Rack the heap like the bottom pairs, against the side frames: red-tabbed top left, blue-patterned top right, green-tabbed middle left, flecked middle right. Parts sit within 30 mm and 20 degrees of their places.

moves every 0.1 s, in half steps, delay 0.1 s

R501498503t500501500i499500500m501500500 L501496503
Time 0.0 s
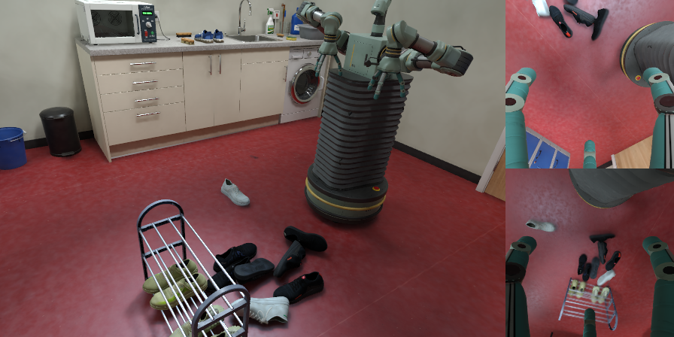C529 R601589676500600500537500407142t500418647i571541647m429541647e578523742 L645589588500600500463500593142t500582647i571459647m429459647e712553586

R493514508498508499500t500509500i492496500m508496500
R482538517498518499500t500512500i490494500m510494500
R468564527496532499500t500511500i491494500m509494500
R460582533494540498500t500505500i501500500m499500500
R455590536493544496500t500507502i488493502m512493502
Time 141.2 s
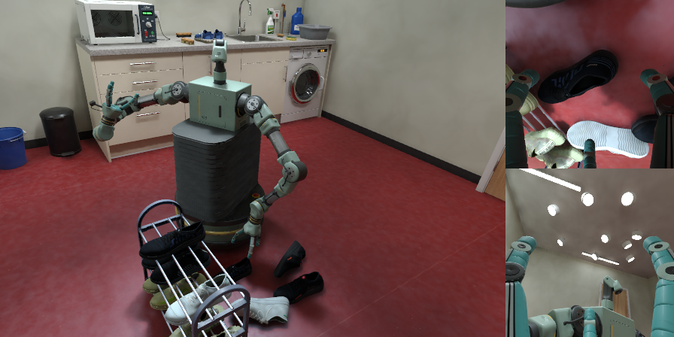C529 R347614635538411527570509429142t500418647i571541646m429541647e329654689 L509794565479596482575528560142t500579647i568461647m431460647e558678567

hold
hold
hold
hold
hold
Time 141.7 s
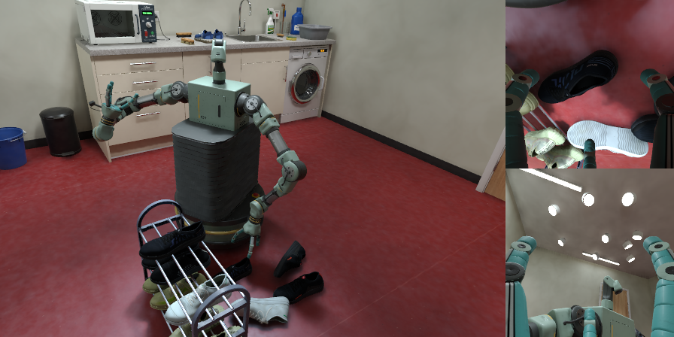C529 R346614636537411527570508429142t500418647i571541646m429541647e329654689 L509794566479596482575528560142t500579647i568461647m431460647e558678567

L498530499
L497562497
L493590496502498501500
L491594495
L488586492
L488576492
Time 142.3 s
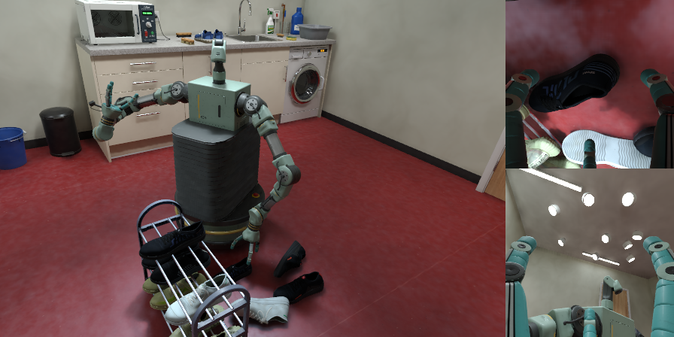C529 R346614636537411527570508429142t500418647i571541646m429541647e329654689 L508806565479596482574528561142t500579647i568461647m431460647e552687571

L487570489
L487566489
L487560489
L489550490
L493532496
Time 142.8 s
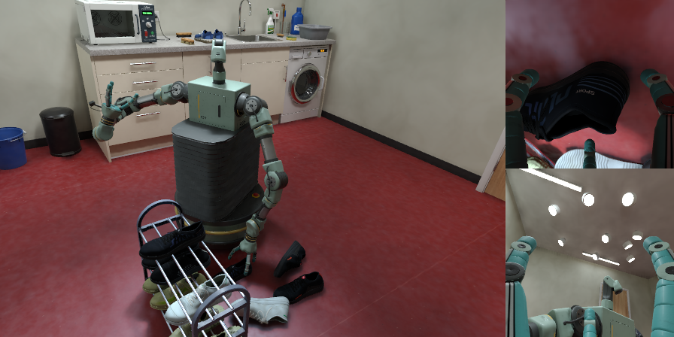C529 R346614636537411527570508429142t500418647i571541646m429541647e329654689 L505822562479596482574528561142t500579647i568461647m431460647e539699578

hold
L498504499
hold
hold
hold
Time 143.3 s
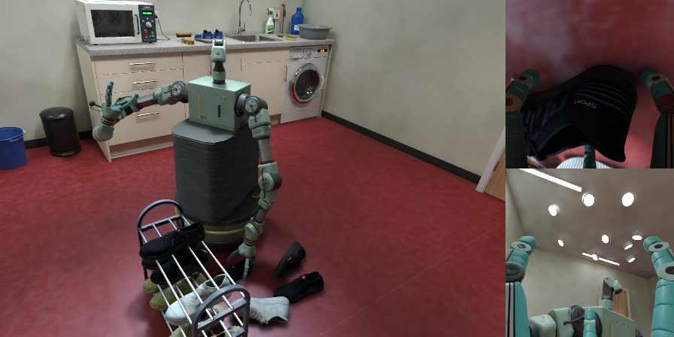C529 R346614636537411527570508429142t500418647i571541646m429541647e329654689 L504826562479596482574527561142t500579647i568461647m431460647e534702582

Lt500492500i493504500m507504500
Lt500488500i489506500m510506500
Li490506500m510506500
Lt500493500i490506500m509505500
Lt500507500i490506500m510506500
Li490506500m510506500
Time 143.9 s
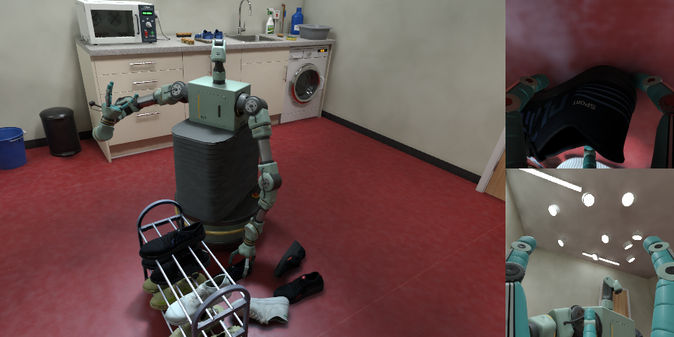C529 R346614636537411527570508429142t500418647i571541646m429541647e329654689 L504827562479596482574527561117t500568647i556468647m443467647e534702582

Li490506500m510506500
Li490506500m510506500
Li490506500m510506500
L502498501i490506500m499500500
Li493504500
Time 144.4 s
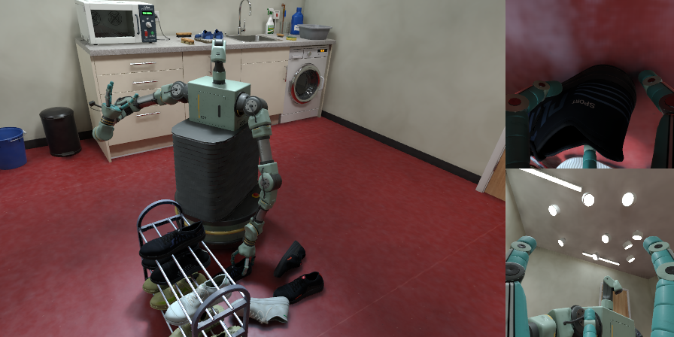C529 R346614636537411527570508429142t500418647i571541646m429541647e329654689 L504826562479596482574527561100t500576647i541477647m457475647e534702582

L502498501t500483501i489505498m512506498
Lt500468500i475514491m530516492
Lt500457497i462522481m544524482
Lt500458495i458524477m547527478
Li459522478
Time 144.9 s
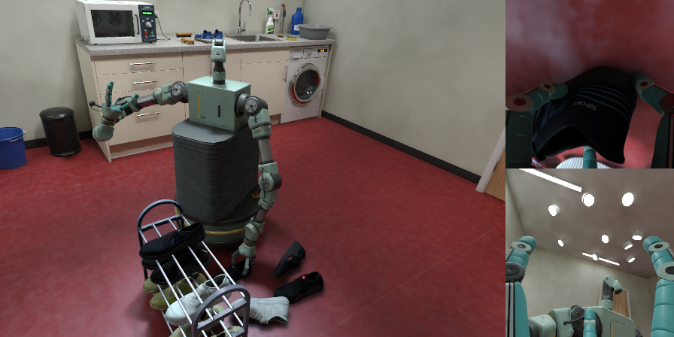C529 R346614636537411527570508429142t500418647i571541646m429541647e329654689 L505827562479596483574527561087t500565647i536481646m458476646e534702582

hold
Lt500463496i460520478
Li461519479
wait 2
L517492499
L535482497
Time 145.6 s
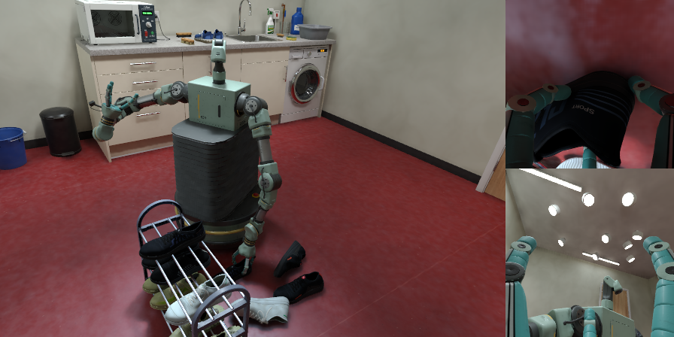C529 R346614636537411527570508429142t500418647i571541646m429541647e329654689 L505826562479596483574527561080t500562647i532482645m461477646e534702581

L552462494
L555440493i462518479e580446463
L546416494e587430453
L537404497e584420450
L528396499i461517479m542527478e578418454
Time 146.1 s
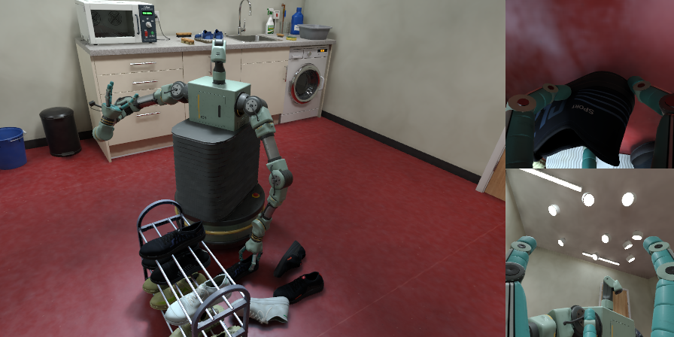C529 R346614636537411527570508429142t500418647i571541646m429541647e329654689 L515814561480596483574527561080t500562647i532483645m461476646e549691574

L523396499e571418462
L521394499e568418467
L519392500e561418474
L515390501e558416477
L508390501e552418481
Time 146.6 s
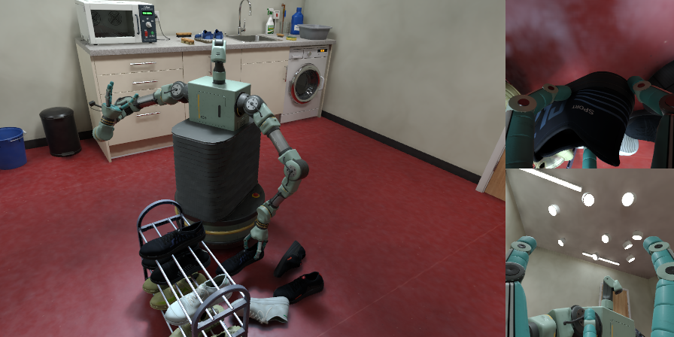C529 R346614636537411527570508429142t500418647i571541646m429541647e329654689 L519794560480596483574527561080t500562647i531482645m460477646e561676567

L504398501
L502414501i461516479
L500442500
hold
hold
